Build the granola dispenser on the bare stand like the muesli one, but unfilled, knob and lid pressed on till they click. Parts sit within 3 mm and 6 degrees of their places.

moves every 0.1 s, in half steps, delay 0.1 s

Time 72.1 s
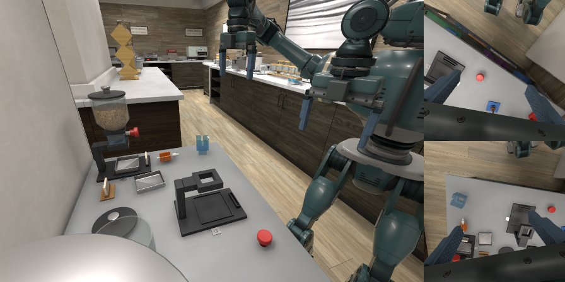C526 R522520415499600500565500424110e560484477 L567542345500600500565500424110e628495301

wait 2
R497502503500504500500
R492504506499510502500
R488506511497518503500
R484508516497524503500
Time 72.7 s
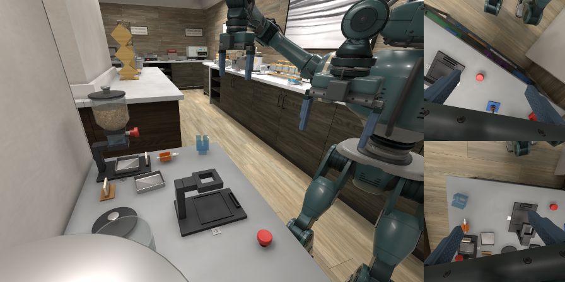C526 R520521416498600499559500419110e560485478 L567542345500600500565500424110e628495301

R479512520496530505500e508508515
R474516523494538504500e510508516
R470520528492544504500e508516520
R467524529492548506500e508520521
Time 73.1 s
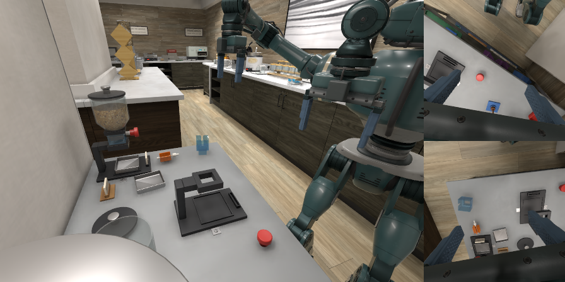C526 R515524421495600495535497406110e562488482 L567543345500600500565500424110e628495301

R464526533492552506500e507524523
R464532535490558505500e507526523
R461538536490562505500e507530523
R461542536488564505500e505534523
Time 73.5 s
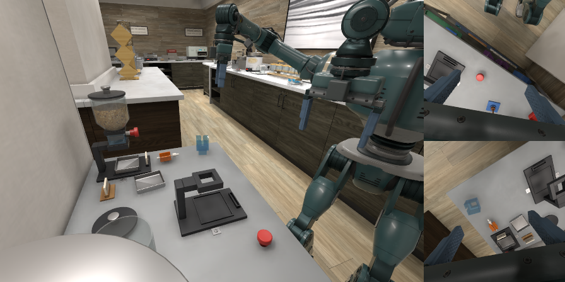C526 R507531429488599492492491401110e563494487 L567542345499600500565500424110e628495301

R460546533486566504500
R460552531484570503500
R462558526485570501500e500540515
R462562519483570501500e496544511
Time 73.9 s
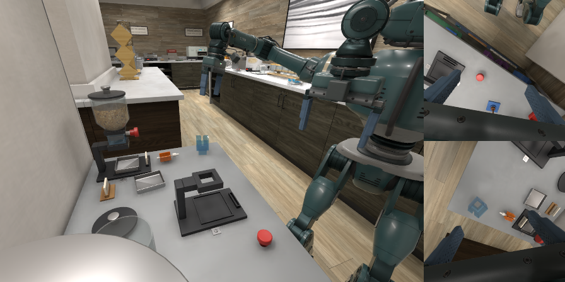C526 R498542436481597488445479419110e564502491 L567543345500600500565500424110e628495301

R462564513483570501500e493544508
R465566505481568500500e492546506
R468566496481566500500e487546500
R469566486481566500500e488542498
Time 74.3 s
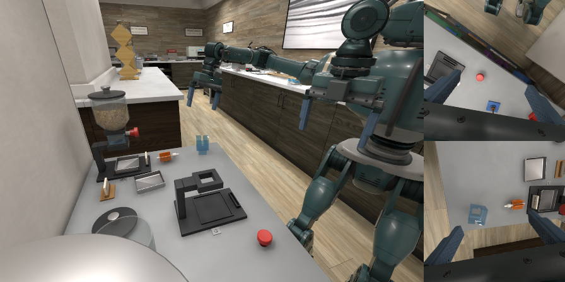C526 R490557437474596486413471461110e562512492 L567542345500600500565500424110e628495301

R469564478480564502500e485540495
R472562470479560501500e482536490
R473558460479558501500e480534485
R477552455479554501500
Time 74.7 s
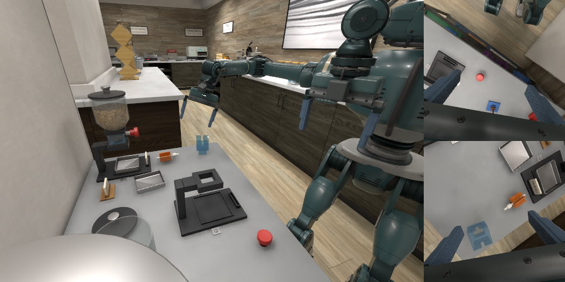C526 R484570430467593484406468509110e558521490 L567543345500600500565500424110e628495301

R477548448476550503500
R478540445475548505500e476526477
R479534441477544505500e475512473 Le502496501
R482524439477540505500e473504472
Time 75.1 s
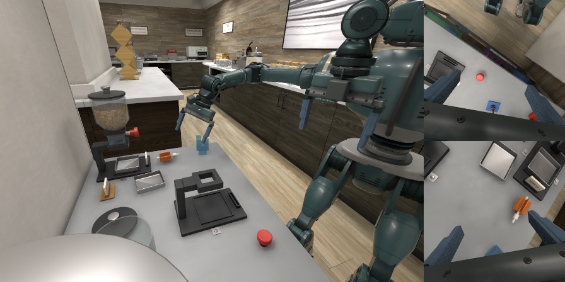C526 R479579419459589482415470544110e553526485 L567542345499600500565500424110e628495301

R480518433473542506500e472502470
R482514433473538506500e472498468
R486510441477530505500e478498472
R487504448479526506500e479494472
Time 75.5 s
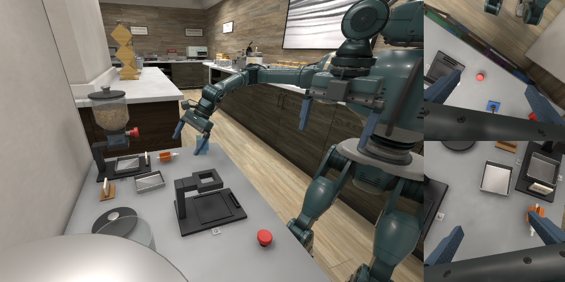C526 R475582405450583477432478570110e547526478 L567542345500600500565500424110e628494301

R491502451479524506500e481490475
R491498455479522506500e482486477
R492494460480518504500e485488481
R491492463482514505500e487490483
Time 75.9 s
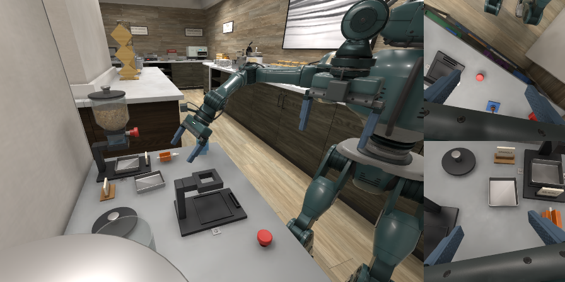C526 R473582395443577474446488583110e543524472 L567543345500600500565500424110e628495301

R493492468484512503500e489486482 Le500500500
R494492473486512504500e492486485
R494492479487510502500e495486488
R497496484489508501500e495490490
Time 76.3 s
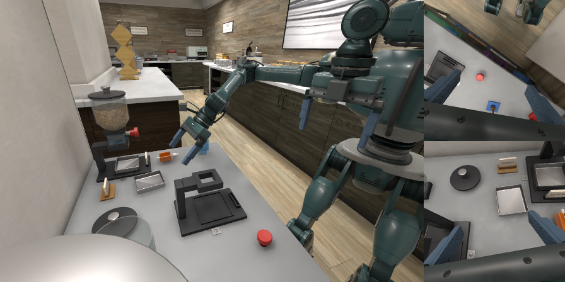C526 R472580389438573471453496588110e541521469 L567542345500600500565500424110e628495301

R496494486493506502500e496494492
R499496489495504503500e497496495
R499498496496502501500e501492498
R499500497e499496497
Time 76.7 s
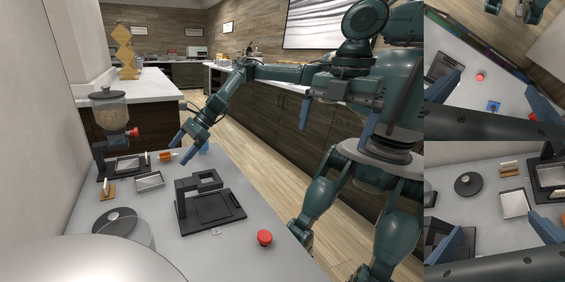C526 R471580387436571469456500590110e541519467 L567543345500600500565500424110e628495301

hold
hold
hold
hold
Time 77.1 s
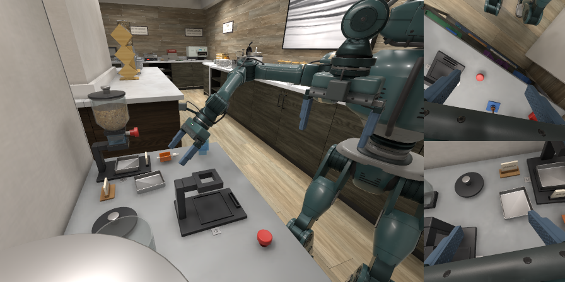C526 R471579387437571469456500590110e541520467 L567542345500600500565500424110e628495301

R490508499500500500460
R477520499500500500460
R460536500500500500460
R450546499500500500460
